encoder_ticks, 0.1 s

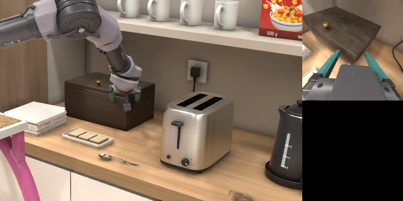R joints -33 65 48 95 -136 -17 72, 371 620 126, -48 67 -57, 81 58 0, 80. Camera 1316 -737 632, -50 81 -30, 85 53 4
1676,2793,2600,3124,503,1850,2864,80

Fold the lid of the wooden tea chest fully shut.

1683,2790,2603,3134,505,1853,2858,80
